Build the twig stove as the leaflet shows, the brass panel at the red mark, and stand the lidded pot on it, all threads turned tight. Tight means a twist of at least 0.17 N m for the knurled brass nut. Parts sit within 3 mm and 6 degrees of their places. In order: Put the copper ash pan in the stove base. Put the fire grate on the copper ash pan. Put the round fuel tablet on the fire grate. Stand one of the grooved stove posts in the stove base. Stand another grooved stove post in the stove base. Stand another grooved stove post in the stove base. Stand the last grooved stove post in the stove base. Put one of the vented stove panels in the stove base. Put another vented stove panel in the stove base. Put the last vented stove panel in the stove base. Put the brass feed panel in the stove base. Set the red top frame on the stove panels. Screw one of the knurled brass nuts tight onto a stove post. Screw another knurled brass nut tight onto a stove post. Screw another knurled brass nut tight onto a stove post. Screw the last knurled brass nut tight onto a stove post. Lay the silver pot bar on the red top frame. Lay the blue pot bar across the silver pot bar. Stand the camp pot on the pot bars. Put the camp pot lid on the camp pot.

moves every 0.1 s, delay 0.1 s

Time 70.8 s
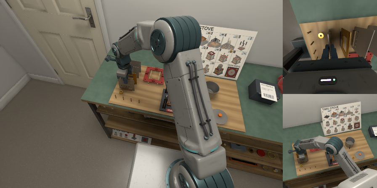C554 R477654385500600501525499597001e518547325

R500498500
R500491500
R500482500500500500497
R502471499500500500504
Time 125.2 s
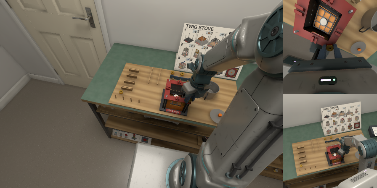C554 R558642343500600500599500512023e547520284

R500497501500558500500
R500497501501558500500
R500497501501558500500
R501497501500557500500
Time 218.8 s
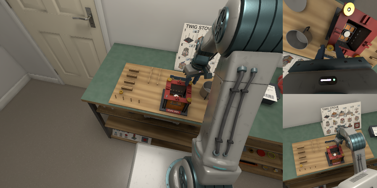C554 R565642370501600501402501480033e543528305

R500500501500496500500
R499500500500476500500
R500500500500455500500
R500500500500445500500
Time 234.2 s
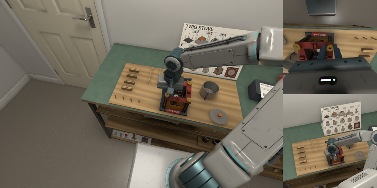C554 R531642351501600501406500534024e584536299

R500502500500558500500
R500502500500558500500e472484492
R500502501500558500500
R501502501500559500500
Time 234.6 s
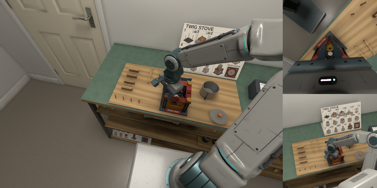C554 R531642351501600501461499592024e572529295

R501501501500559500500
R501501501500559500500
R501501501500558500500
R501501501500558500500
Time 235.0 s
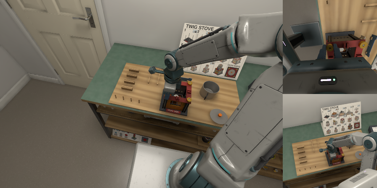C554 R531642351501600501543499590024e561524293

R501501501500558500500e484496497
R501501501500559500500
R501501501500559500500
R501501501501558500500
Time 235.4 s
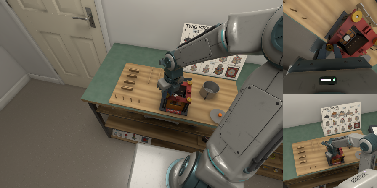C554 R531642351501600501596499528024e554523291

R501501501501558500500
R501501501500558500500
R501501501500558500500
R501501501501558500500e493499500
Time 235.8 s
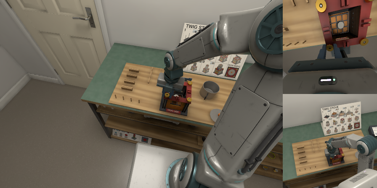C554 R531642351501600501586500448024e549522290

R501501501501559500500
R501501501501559500500
R501501501501558500500
R501501501501558501500
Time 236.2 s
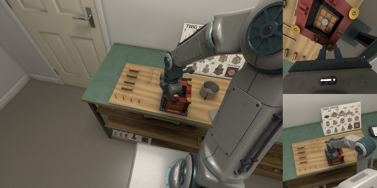C554 R531642351501600501518500402024e546521290

R501501501501558500500
R501501501501558500500
R501501501501558500500
R501501501501554500510
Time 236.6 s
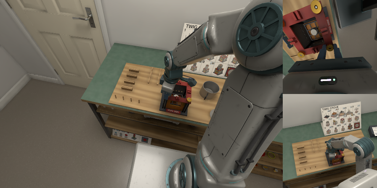C554 R531642351500600500440501420024e542521290

R502501501501535500509
R501501501501514500500
hold
R500500500500496500500
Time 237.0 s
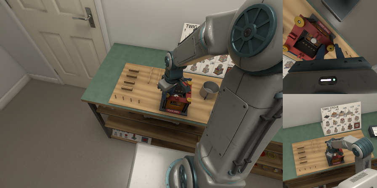C554 R531642351500600501418501443033e541521289

R500500500500476499500
R500500500500456499500e508501501
R500500500500445500500
R501500500499443500500
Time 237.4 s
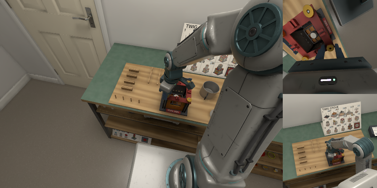C554 R531642351501600501458502409033e544521290

R500500500499442500500
R499500500500442500500
R500499500500442500500
R500499500500443500500
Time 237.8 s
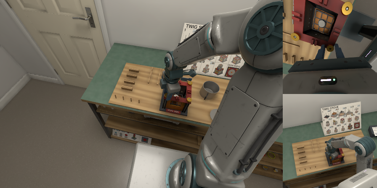C554 R531642351500600501539501408033e546521290

R500500500500443500500
R500501500500442499500
R500500500500442499500e513502503
R500500500500443500500
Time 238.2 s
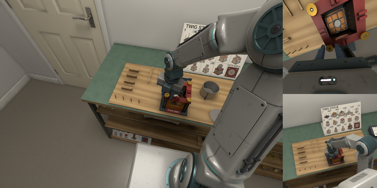C554 R531642351501600501595499468033e551522291

R501500500499443500500
R500500499499442500500
R499500500500442500500
R500500500500443500500
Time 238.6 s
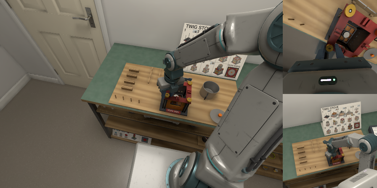C554 R531642351500600501587499549033e556523292

R500500500500443500500
R500500500500442500500e520506504
R500500500500442500500
R500500499500443500500
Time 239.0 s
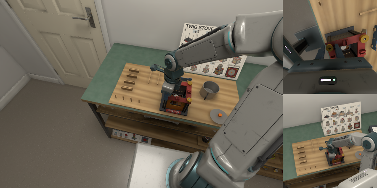C554 R531642351500600501522499597033e564525293

R500500500500443500500e525510506
R500500500500442500500
R500500500500442500500
R500500500500443500500
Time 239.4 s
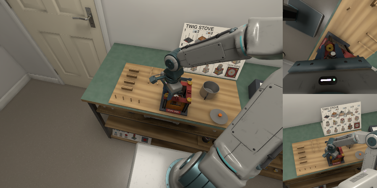C554 R531642351501600501442500582033e574530296

R499500499500443500500e531519510
R500501500500443500500
R500501500500443500500
R500500500500446500467
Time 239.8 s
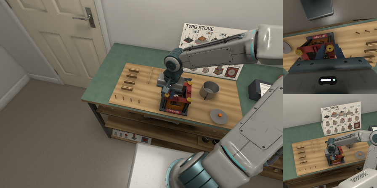C554 R531642351501600501401501513033e587539300

R500499499500465500500
R499499499
hold
hold
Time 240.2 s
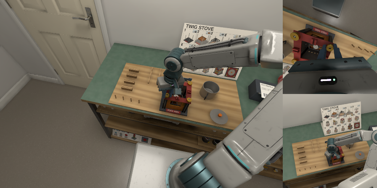C554 R531642351501600501402501482023e591542302

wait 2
R499499499500524500500
R499499499500547500500
R499499499500557500500
R499499500500558500500
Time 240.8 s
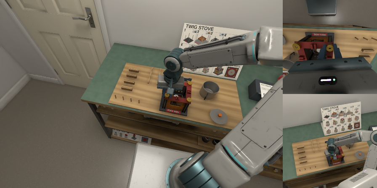C554 R531642351501600501406500533023e584536299

R500499500500559500500
R500499500501559500500e472483489
R500499500501559500500
R500499500500558500500
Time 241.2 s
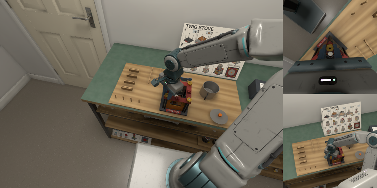C554 R531642351501600501463499593023e572529295

R500499500500557500500
R500499500501557500500
R500499500500558500500
R500499500500558500500
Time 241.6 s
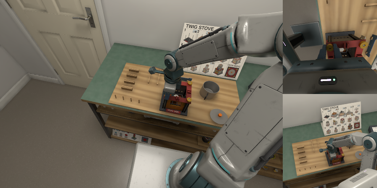C554 R531642351501600501544499590023e561524293

R500499501501557500500
R500499501500557500500e486496497
R500499501500558500500
R500499501501558500500
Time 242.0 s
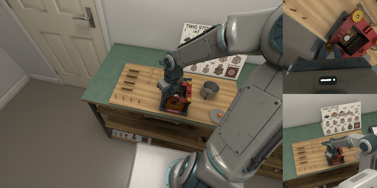C554 R531642351501600501596499528023e554523292

R500499501501557500500
R501499501501557500500
R501499501501558500500
R501499501500558500500
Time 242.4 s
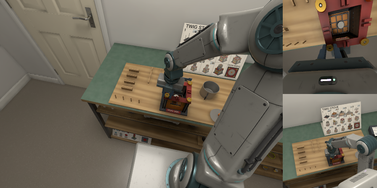C554 R531642351501600501585500448023e549522290

R501499501500557500500e494499498
R501499501501557500500
R501498501501558500500
R501498501501558500500
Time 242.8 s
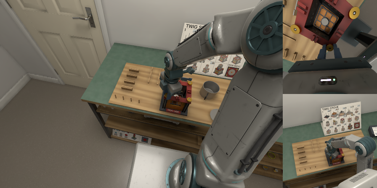C554 R531642350500600500518500402023e546521290

R501498501501558500500
R501498501501557500500
R501498501501557500500
R501498501501554500510
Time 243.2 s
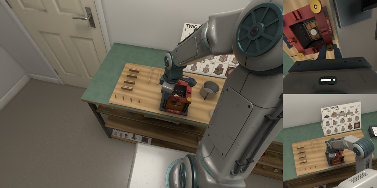C554 R531642350500600500440501420023e542521289

R501498501501535500500
hold
hold
R500501499500496499500
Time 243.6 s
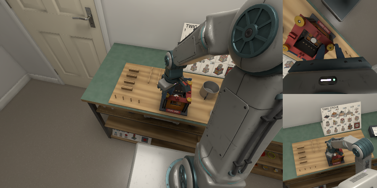C554 R531641351500600501418501443033e541521289

R500500499500477499500
R500500500500456500500e509500502
R501500500499444500500
R501500500499442500500
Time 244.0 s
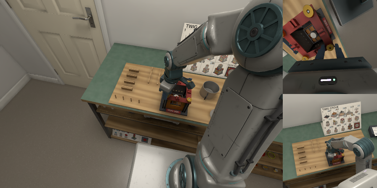C554 R531642351501600501458501409033e544521289

R499500500500442500500
R500500500500443500500
R500500500500443500500
R500500500500443500500
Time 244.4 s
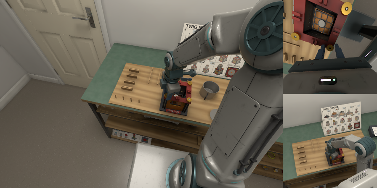C554 R531642351500600501539501408033e546521290

R500500500500442499500
R500500499500442499500
R500500500499442500500e512502502
R500500500499443500500
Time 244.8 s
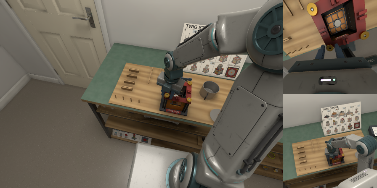C554 R531642351501600501595500468033e550522290

R500500500500443500500
R500500500500442500500
R500500499500442500500e516503503
R500500500500443500500
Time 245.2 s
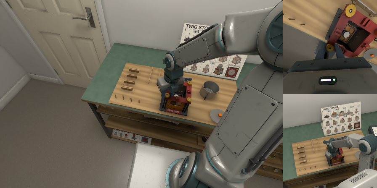C554 R531642351500600501587499549033e556523291

R500500500500443499500
R500500500500443499500
R500500500500442500500e522507505
R500500500500442500500
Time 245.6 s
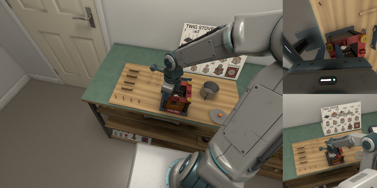C554 R531642351501600501522499597033e563525293

R500500500500443500500
R499500499500443500500
R500500500500443500500
R501500500500442500500e531517509
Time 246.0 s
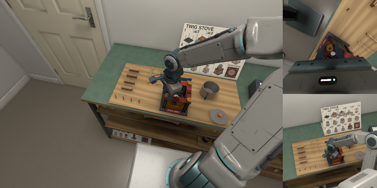C554 R531642351501600501443499582033e573529296

R500500500500442500500
R500500500500443500500
R500500499500443500500
R499501500500446500500
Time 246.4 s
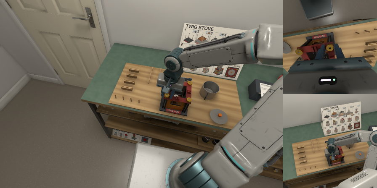C554 R531642351500600501401500513033e586538300

R500501500500466500500
R500500500500487500500
hold
R500500499500500500467
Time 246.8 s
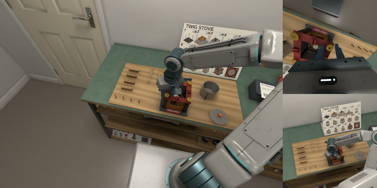C554 R531642351500600501402501482033e591542301

R500501500
hold
hold
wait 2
R499501500500524500500
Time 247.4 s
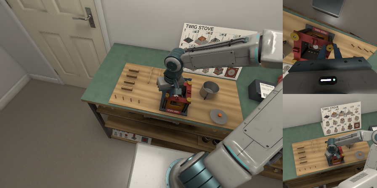C554 R531642351501600501402501482023e590542301

R499501500500547500500
R499501500500557500500
R500501500500558500500e472481491
R500501500500558500500
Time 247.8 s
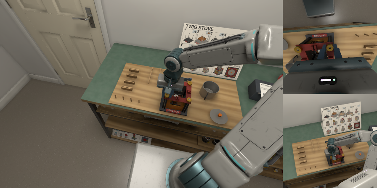C554 R531642351501600501410500543023e580533298

R500501500500558500500
R500501500500558500500
R500501500500558500500
R500501500500558500500
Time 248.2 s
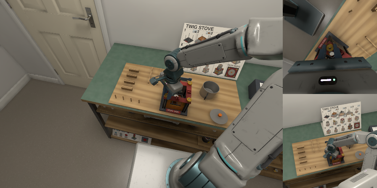C554 R531642351501600501472499596023e568527294

R500501500500557500500
R500501500500557500500e481494496
R500501500500558500500
R500500500500558500500
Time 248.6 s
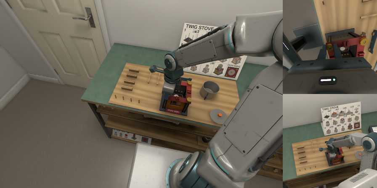C554 R531642351501600501553499585023e559524292

R501500500500557500500
R501500500500557500500
R501500500500558500500
R501500500500558500500
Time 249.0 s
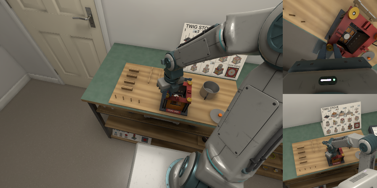C554 R531642351501600501598499518023e552522291

R501500500500557500500
R500500500500557500500e493499499
R500500500501558500500
R501500500501558500500
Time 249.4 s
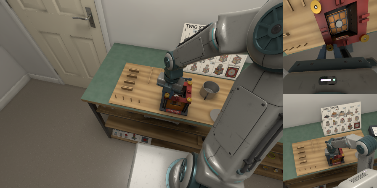C554 R531642351501600501579500439023e548522290

R501500500501557500500
R501500501501557500500
R501500501501558500500
R501500501501558500500
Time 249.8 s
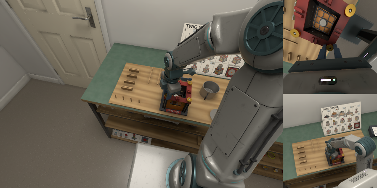C554 R531642351501600500508500400023e544521290

R501500501501557500500
R501500501501557500500
R501500501501554500510
R501500501501535500500
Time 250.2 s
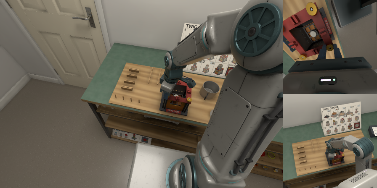C554 R531642350500600500432500427023e541521289

hold
R500500500501502500500
R500500500501496500500
R500500500500477500500e506500501
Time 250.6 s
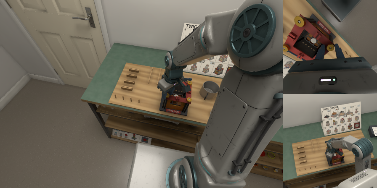C554 R531642351500600501418501443033e541521289

R500500500500456499500
R500500500500444499500
R499500499499442500500
R500500500499442500500
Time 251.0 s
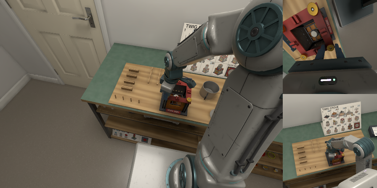C554 R531642351501600501468502405033e544521290

R501500500500443500500
R500500500500443500500
R499500500500442500500
R500500500500442500500e511501502
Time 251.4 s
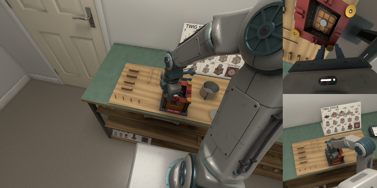C554 R531642351500600501548501413033e547521290

R500500500500442499500
R500500500500443499500
R500500500499443500500
R500500500499443500500
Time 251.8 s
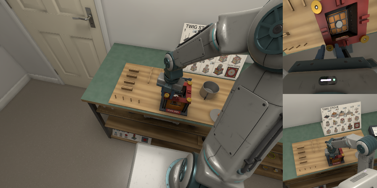C554 R531642351501600501597499477033e551522291

R501500500500442500500e514503502
R500500500500442500500
R500500499500443500500
R499500500500443500500
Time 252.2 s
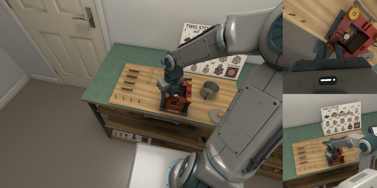C554 R531642351500600501582499557033e557523292

R499500500500442500500e519506504
R500500500500442500500
R501500500500443500500
R500500499500443500500e524509507
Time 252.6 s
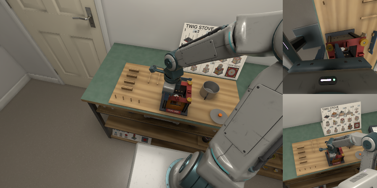C554 R531642351500600501512499599033e565526293

R500500500500442500500
R500500500500442500500
R500500500500443500500
R500500499500443500500e530518509
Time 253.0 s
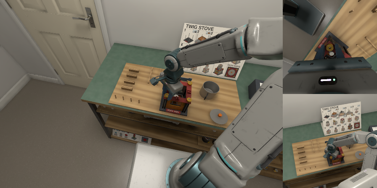C554 R531642351501600501434500575033e576531297

R500500500500443500500
R500501500500442500500
R499501500500446500500
R500500500500466500500
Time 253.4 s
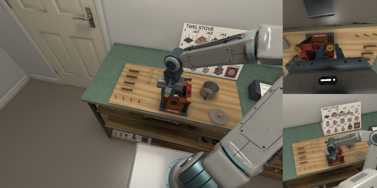C554 R531642351501600501400501502033e589540301

R500500500500487500500
hold
R499500499500500500467
R500500499
